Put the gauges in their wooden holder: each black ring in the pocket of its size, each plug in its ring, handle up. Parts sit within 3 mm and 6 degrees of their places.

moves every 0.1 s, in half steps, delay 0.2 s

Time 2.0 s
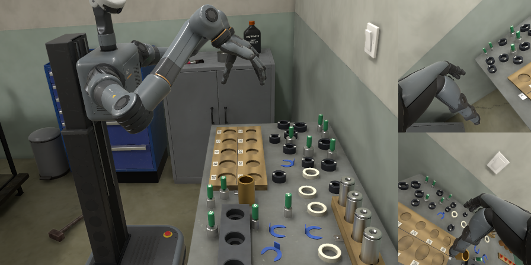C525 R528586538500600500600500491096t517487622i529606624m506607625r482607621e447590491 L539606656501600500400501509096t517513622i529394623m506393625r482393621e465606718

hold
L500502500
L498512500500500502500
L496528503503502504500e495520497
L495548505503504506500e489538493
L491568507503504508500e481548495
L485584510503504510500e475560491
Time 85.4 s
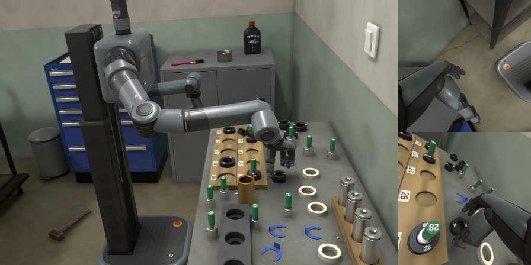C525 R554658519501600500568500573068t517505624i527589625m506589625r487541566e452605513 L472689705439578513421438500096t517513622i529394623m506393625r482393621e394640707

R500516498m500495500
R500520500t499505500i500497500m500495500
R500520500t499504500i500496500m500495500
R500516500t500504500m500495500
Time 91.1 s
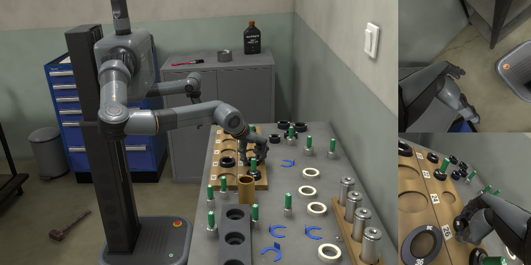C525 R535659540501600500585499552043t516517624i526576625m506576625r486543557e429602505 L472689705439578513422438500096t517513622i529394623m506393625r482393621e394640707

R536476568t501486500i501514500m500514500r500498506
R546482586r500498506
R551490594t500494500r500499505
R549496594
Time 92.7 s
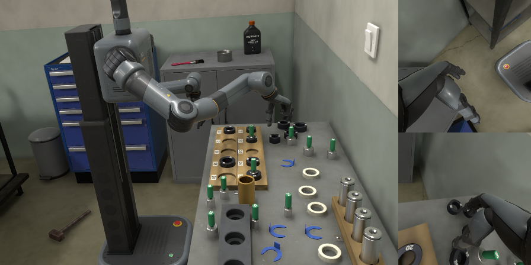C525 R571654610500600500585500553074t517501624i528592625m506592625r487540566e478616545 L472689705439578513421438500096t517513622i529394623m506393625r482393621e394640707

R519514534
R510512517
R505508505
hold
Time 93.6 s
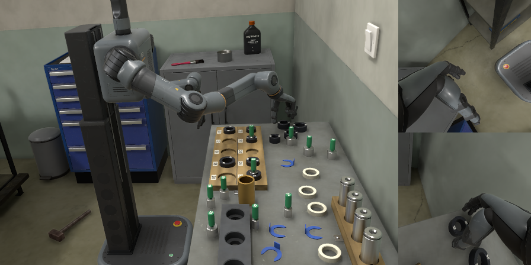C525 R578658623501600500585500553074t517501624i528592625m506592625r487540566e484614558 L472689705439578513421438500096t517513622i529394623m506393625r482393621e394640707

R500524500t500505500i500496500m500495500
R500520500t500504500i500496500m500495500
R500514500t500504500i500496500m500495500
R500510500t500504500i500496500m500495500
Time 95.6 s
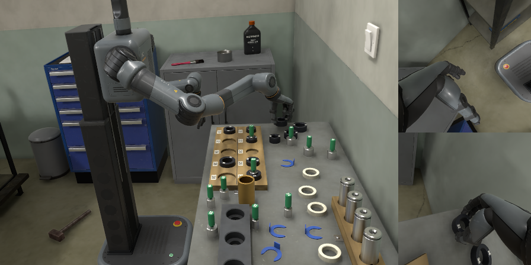C525 R574658620501600499583500556045t516515623i526576624m506578624r487540560e482616554 L472689706439578513422438500096t517513622i529394623m506393625r482393621e394640707

R410476450500478502500
R410478450500476502500r500501499
R410482448500476502500
R408486448500478502500
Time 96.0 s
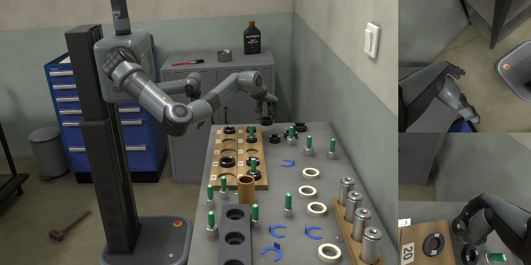C525 R556652610501600500573499568045t517515623i526576624m506578624r487541558e472617537 L472689705439578513422438500096t517513622i529394623m506393625r482393621e394641707

R408488448500478502500m500489498r500501499
R410492448500476500500
R412498450500478502500
R417502453500480502500
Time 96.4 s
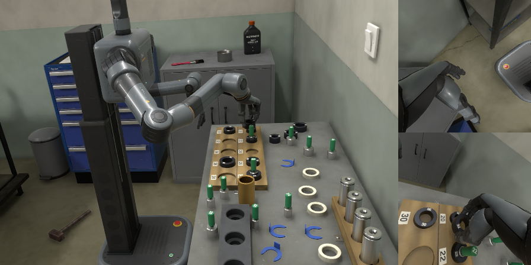C525 R536649598501600500561499579045t517515623i526576624m506577624r486542557e457614521 L472689705439578513422438500096t517513622i529394623m506393625r482393621e394641707

R430508461500482502500
R445514469498486502500
R467516482500490502500
R485514492
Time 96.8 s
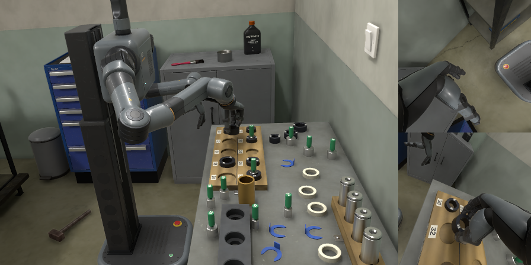C525 R520651589501600500549499587045t517515623i526576624m506577625r486543556e442608510 L472689705439578513422438500096t517513622i529394623m506393625r482393621e394641707

R495508497500498500500
hold
hold
hold
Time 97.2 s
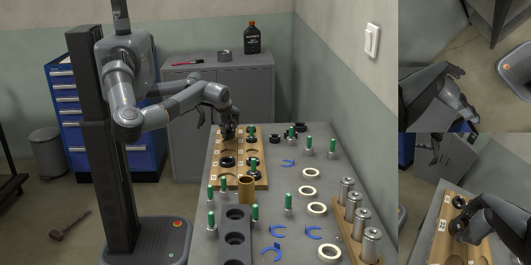C525 R517654587501600500546499589045t517515623i526576624m506577625r486543556e437606508 L472689705439578513422438500096t517513622i529394623m506393625r482393621e394641707

R500510502
R500520502
R498522502
R500518502
R500514500
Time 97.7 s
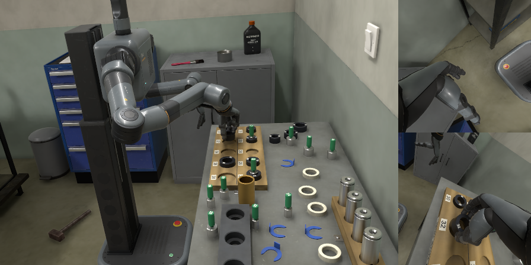C525 R517656587501600500546499589045t517515623i526576624m506577625r486543556e437607509 L472689705439578513421438500096t517513622i529394623m506393625r482393621e394641707

R500512500
R500508500
R498506500
R498502500
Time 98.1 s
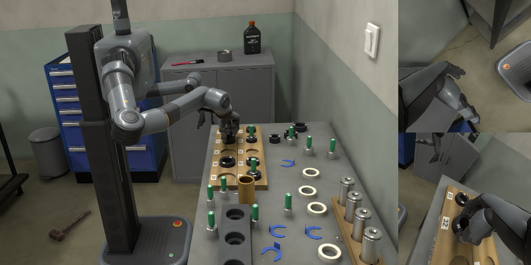C525 R517660587501600500546499589045t517515623i526576624m506577625r486543556e437609510 L472689705439578513421438500096t517513622i529394623m506393625r482393621e394641707

hold
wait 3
R498498500
hold
hold
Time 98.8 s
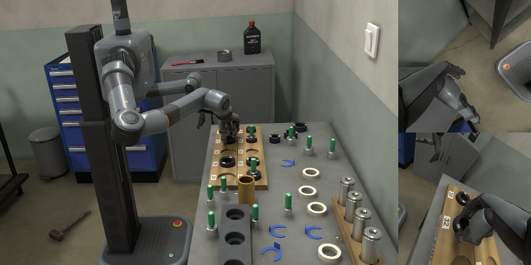C525 R517661587501600500546499589045t517515623i526576624m506577625r486543556e437609510 L472689705439578513422438500096t517513622i529394623m506393625r482393621e394641707

Rt501511499i500495500m500494499
Rt500501500i500499500m500499500
R498496500t500499500i500501500m500501500
R498494500t500499500i500502500m500502500
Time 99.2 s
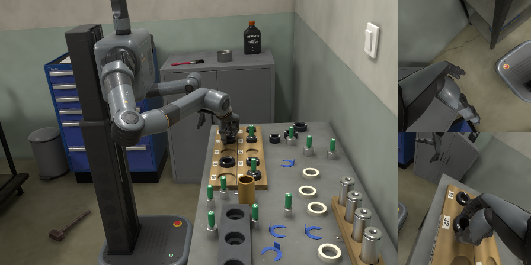C525 R517661587501600500546499589046t517515624i526577625m506578625r486543556e437609510 L472689705439578513422438500096t517513622i529394623m506393625r482393621e394641707

R498484500t500498500i500502500m500502500
R502468500500502500500t500498500i500503500m500502500
R515448504500504500500t500492500i501508500m500508500r500499504
R530434510500508500500t500488500i501513500m500513500r500499505
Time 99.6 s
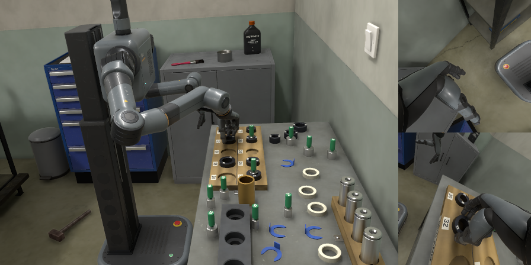C525 R516658587501600500546499589051t517513624i526579625m506580625r486543556e437609509 L472689705439578513421438500096t517513622i529394623m506393625r482393621e394641707

R555434519498516500500t500488500i501513500m500513500r500499505
R574446526500522502500r500499505
R589462532500526500500r500499505
R593478531500528500500r500499504
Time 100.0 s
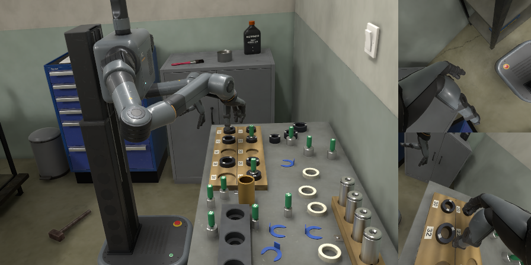C525 R525645590501600500554500584076t517501624i528593625m506593625r487541561e444607510 L472689705439578513421438500096t517513622i529394623m506393625r482393621e394641707

R595490533500528500500i500501500
R595500531500530498500r500500501
R595506531500530498500
R595510533500528498500
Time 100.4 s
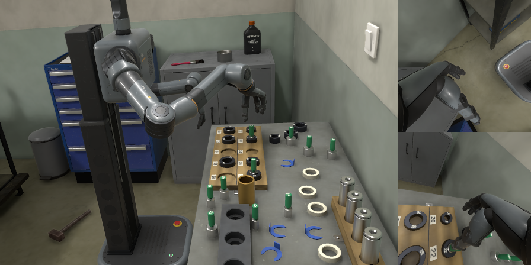C525 R545640597500600500570500571080t517498624i528595625m506595625r487540566e460610520 L472689705439578513421438500096t517513622i529394623m506393625r482393621e394641707

R595512533500528498500
R595514533500530498500
R595520531500530498500
R593528531500528498500
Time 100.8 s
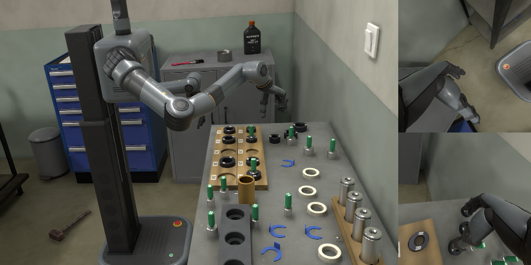C525 R566642604499600500584501555080t517498624i528595625m506595625r487540566e475611535 L472689705439578513421438500096t517513622i529394623m506393625r482393621e394641707

R587538528500526498500
R578544525499524496500
R559548520499518496500
R540544513500512498500
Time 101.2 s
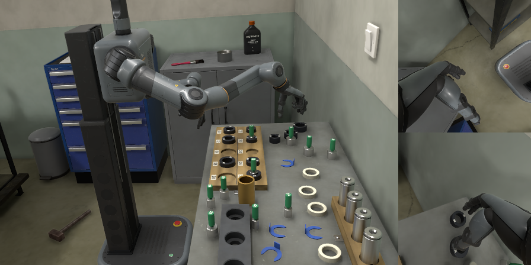C525 R585649611499600500593501536080t517498624i528595625m506595625r487540566e486609553 L472689705439578513421438500096t517513622i529394623m506393625r482393621e394641707

R521536505500506498500
R510524501
R502514500
R500506498
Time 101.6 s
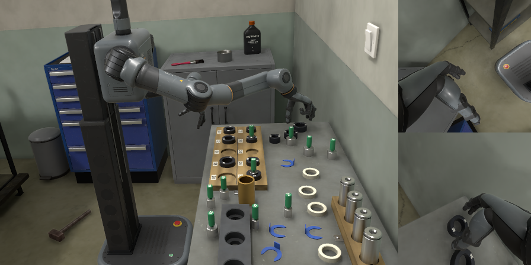C525 R593657614500600500596500529080t517498624i528595625m506595625r487540566e489608565 L472689706439578513421438500096t517513622i529394623m506393625r482393621e394641707

hold
hold
R502510500t500505500i500496500m500496500
R504520499
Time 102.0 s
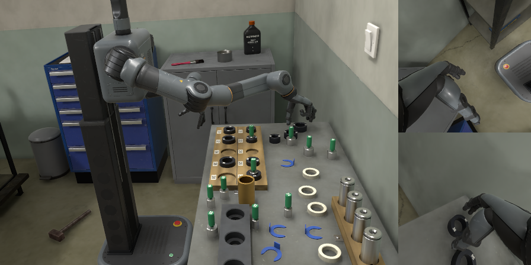C525 R593658614500600500596500529080t517498624i528595625m506595625r487540566e489608566 L472689705439578513421438500096t517513622i529394623m506393625r482393621e394641707

R502524500t500505500i500496500m500496500
R500522500t500504500i500496500m500495500
R500516500t500504500i500495500
R500508500t500504500i500495500m500495500
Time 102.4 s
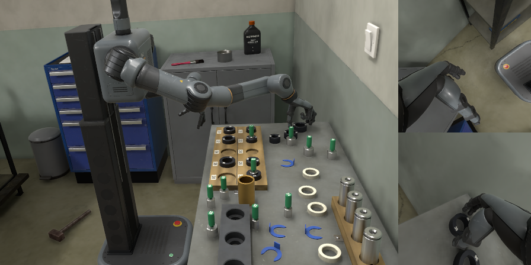C525 R594662614500600500596500529071t517504624i528591625m506591625r487540566e489609567 L472689705439578513421438500096t517513622i529394623m506393625r482393621e394641707

R500504500t500504500i500495500m500495500
Rt500504500i500495500m500495500
Rt500504500i500495500m500495500
Rt500504500i500495500m500495500
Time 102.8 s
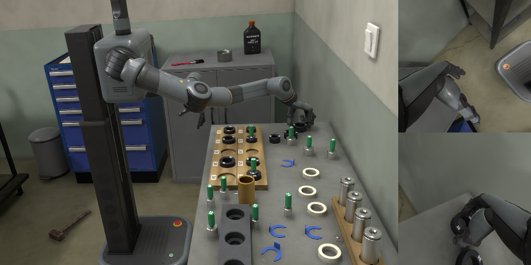C525 R594664614500600500596500529060t517508624i527585625m506585625r487540566e489609568 L472689705439578513421438500096t517513622i529394623m506393625r482393621e394641707

Rt500504500i500501500m500494499
Ri500499500m500498499
Rt501512499i500495499m500495498r500500498
Rt501520498i499490499m500491498r500500497
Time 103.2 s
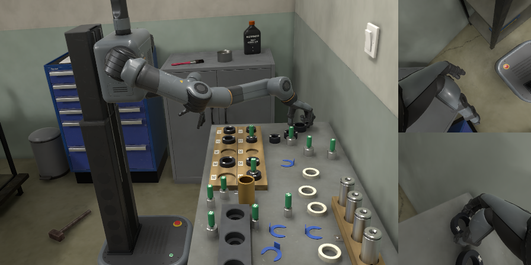C525 R594664614500600500596500529055t517510624i527582625m506581625r487540566e489609569 L472689705439578513421438500096t517513622i529394623m506393625r482393621e394641707

Rt501521497i499490499m500490498
R500496500t501522497i499488499m500488498r500500497
R500482500r500500497
R497462496500502500500e503488479
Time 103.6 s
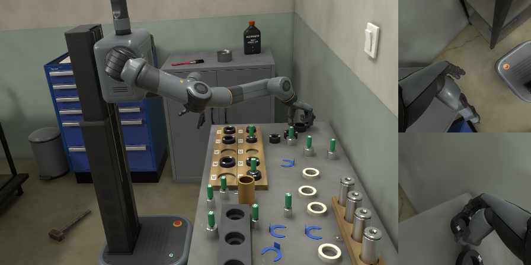C525 R594664614500600500596500529052t517513624i527581624m506581624r487540564e489609569 L472689705439578513421438500096t517513622i529394623m506393625r482393621e394641707

R486436484500504500500i499489499r500500497e500488456
R472418470500504500500e491492435
R457420451500508500500
R445434437500510500500r500501498
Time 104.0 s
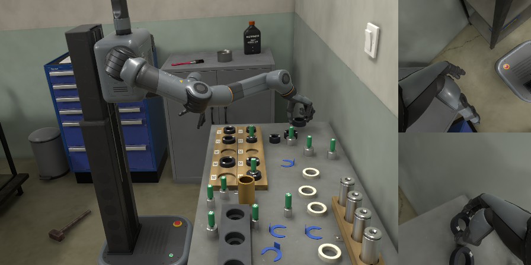C525 R592654611500600500596500527051t517512624i527580625m506580625r487540560e489608564 L472689706439578513422438500096t517513622i529394623m506393625r482393621e394640707

R435452426500512500500
R431466423500512502500
R428482421500512502500r500501499
R428492419500512502500
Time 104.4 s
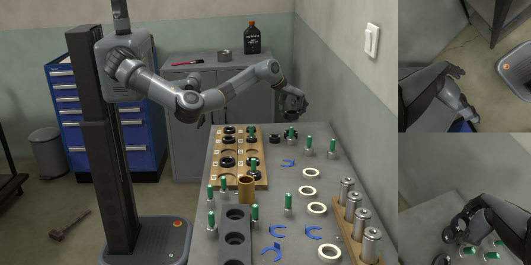C525 R580642598501600500598499520051t517512624i527580625m506580625r487541558e482610546 L472689705439578513422438500096t517513622i529394623m506393625r482393621e394640707

R426500417500512502500e429508425
R426502417500514500500e425502428
R426502419500514500500
R426502419500512502500
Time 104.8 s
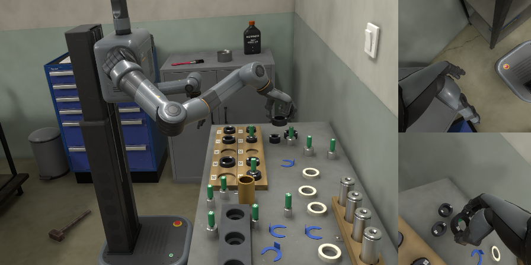C525 R565641580501600500599499511051t517512624i527580625m506580625r487542557e468613529 L472689705439578513422438500096t517513622i529394623m506393625r482393621e394640707

R426502417500512502500
R428502417500514502500
R428500419498514502500
R426500419498512502500
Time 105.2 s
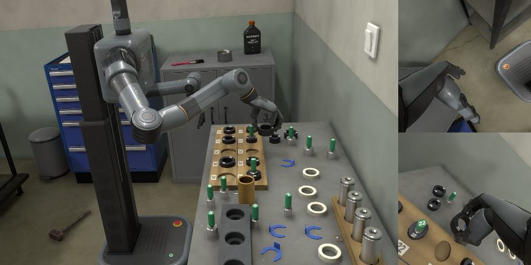C525 R549642563501600500600499501051t517512624i527580625m506580625r487542557e450612516 L472689705439578513422438500096t517513622i529394623m506393625r482393621e394641707

R426502417500512500500
R426504419500514500500
R426506419500514502500
R431510423500512502500
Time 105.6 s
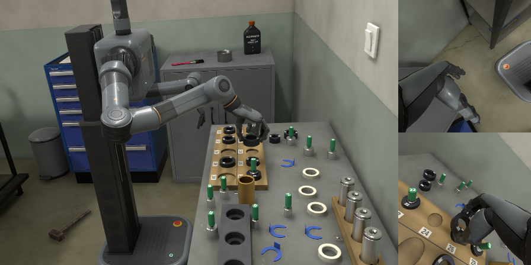C525 R533642545501600500600499492051t517512624i527580625m506580625r487542557e430605507 L472689705439578513422438500096t517513622i529394623m506393625r482393621e394641707

R433518425498512500500
R435526428498512500500
R445530441498510502500
R459532455500506502500
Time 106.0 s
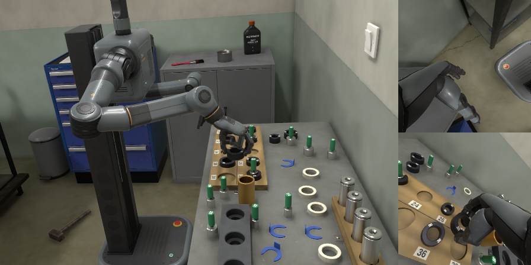C525 R518646528501600500598499483051t517512624i527580625m506580625r487542557e409599505 L472689705439578513422438500096t517513622i529394623m506393625r482393621e394641707

R478528475500504500500
R490520489
R498510498
hold
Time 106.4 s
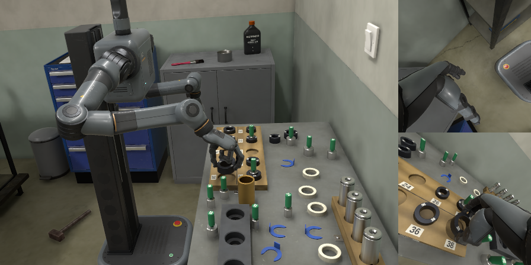C525 R511652520501600500598500478051t516512624i527580625m506580625r487542557e397600508 L472689705439578513421438500096t517513622i529394623m506393625r482393621e394641707

hold
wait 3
R502498502
hold
hold
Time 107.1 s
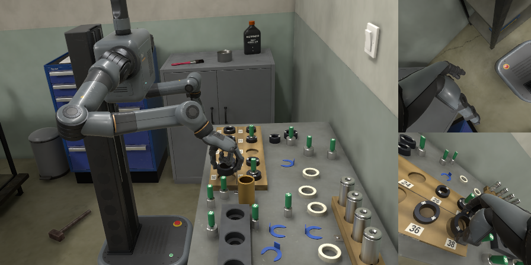C525 R511653520500600500598500478051t516512624i527580625m506580625r487542557e397601508 L472689705439578513421438500096t517513622i529394623m506393625r482393621e394641707

hold
R498508500e504496499
R498518502498500500500
R498522502
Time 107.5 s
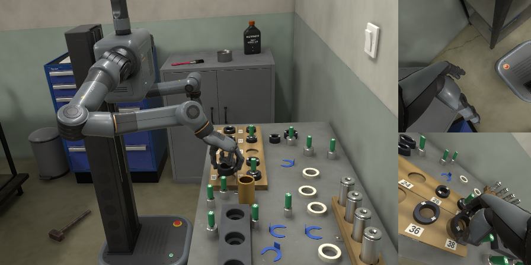C525 R511654520500600500598500478051t516512624i527580625m506580625r487542557e397601508 L472689705439578513421438500096t517513622i529394623m506393625r482393621e394641707

R500520502t503522497r500501499
R500514500
R500510500
R498508500
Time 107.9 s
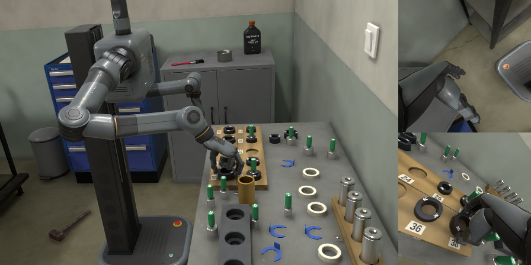C525 R511659520500600499598500478051t517512624i527580625m506580625r486543557e398602508 L472689705439578513421438500096t517513622i529394623m506393625r482393621e394640707

R498506500
hold
hold
hold
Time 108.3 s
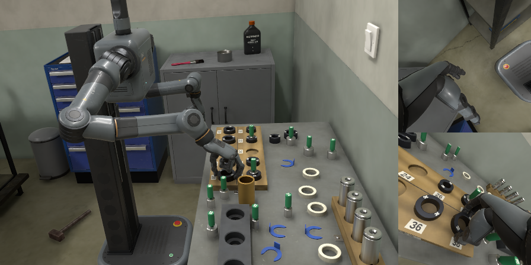C525 R511661520500600499598500478051t518512624i527580625m506580625r486543556e398603509 L472689705439578513422438500096t517513622i529394623m506393625r482393621e394640707

hold
Rt501522497
R498498502
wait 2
Rt500516498i499492499m500492498
Rt500506500i500497500m500497500
Rt500499500i500501500m500501500
R498494500i500501500m500501500
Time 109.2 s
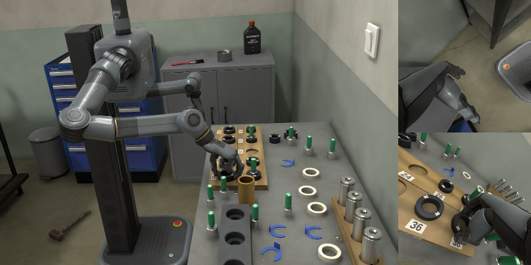C525 R511661520500600499598500478051t517513624i527580625m506580625r486543556e398603509 L472689705439578513422438500096t517513622i529394623m506393625r482393621e394640707

R498482500t501498500i500502500m500501500
R500466502t500498500i500502500m500502500
R510442511t500495500i500505500m500505500r500499502
R521424523t500490500i501510500m500510500r500499505
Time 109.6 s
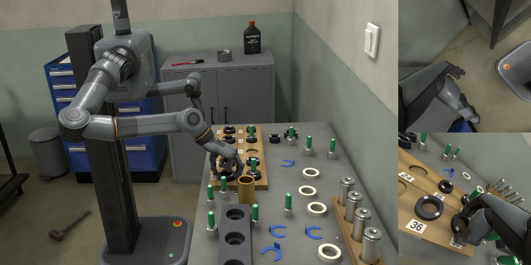C525 R511659520500600499598500478056t517511624i527583625m506583625r486543556e397603509 L472689705439578513422438500096t517513622i529394623m506393625r482393621e394640707

R538426541r500499505e550472479
R554438557r500499505
R564456570m500502499r500499505
R569472573r500499504
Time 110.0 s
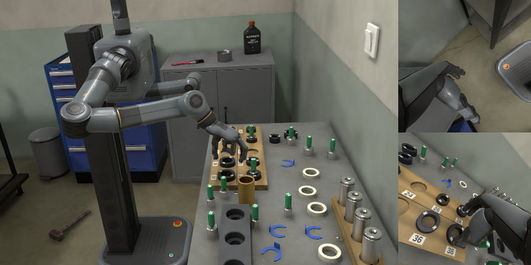C525 R515645525500600499598500478073t517502624i528592625m506591625r487542560e403598506 L472689705439578513421438500096t517513622i529394623m506393625r482393621e394640707

R571486575r500499503
R571496575r500499502
R571504577502500498500
R572506579
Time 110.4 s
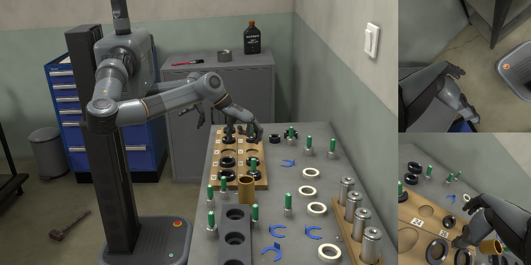C525 R529638541499600499597500478077t517500624i528593625m506593624r487541565e425597504 L472689705439578513421438500096t517513622i529394623m506393625r482393621e394640707

R570508579
R570508579
R569510577
R569510577
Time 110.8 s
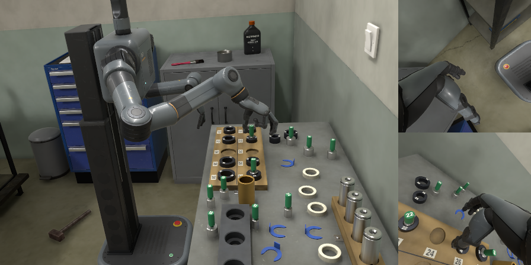C525 R545640557500600499597500478077t517500624i528593625m506593624r487540567e446608512 L472689705439578513421438500096t517513622i529394623m506393625r482393621e394640707

R569510577
R569508577500500498500
R569510575
R569514575
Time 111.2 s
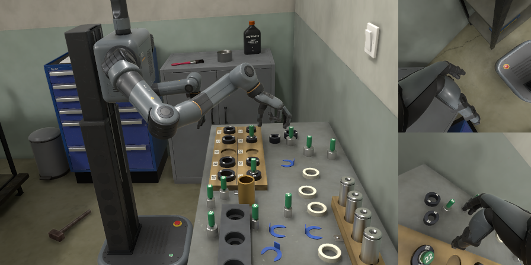C525 R560642575500600499597500478077t517500624i528593625m506593624r487540567e465612526 L472689705439578513421438500096t517513622i529394623m506393625r482393621e394640707

R562530568
R555546559
R538554541
R521552523e510506529
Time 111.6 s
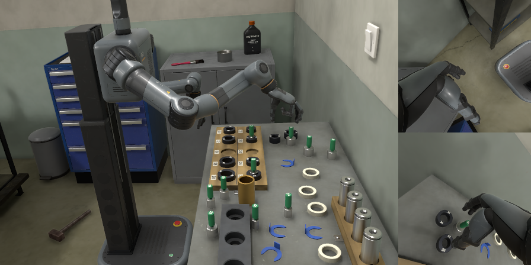C525 R575646591500600499597500478077t517500624i528593625m506593624r487540567e479612542 L472689705439578513421438500096t517513622i529394623m506393625r482393621e394640707

R509542509
R504526501
R500514498
hold
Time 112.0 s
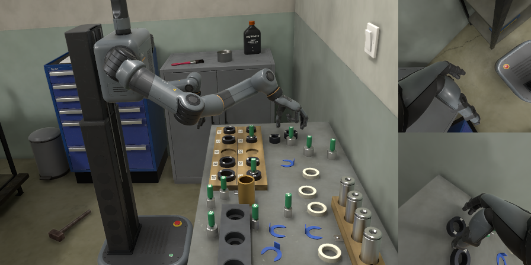C525 R581656598500600499597500478077t517500624i528593625m506593624r487540567e482613550 L472689705439578513421438500096t517513622i529394623m506393625r482393621e394640707

hold
hold
hold
R502510500t500501500i500498500m500497500
R502520500t500504500i500496500m500495500
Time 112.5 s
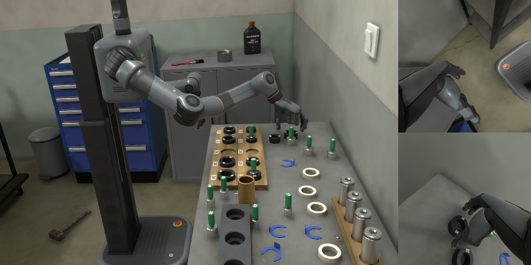C525 R581658597500600499597499477077t517500624i528593625m506593624r487540567e481614550 L472689705439578513421438500096t517513622i529394623m506393625r482393621e394640707

R500522500m500495500
R500520500t499503500i500496500m500495500
R500516500t499503500i500496500m500495500
R500510502t500503500i500496500m500495500
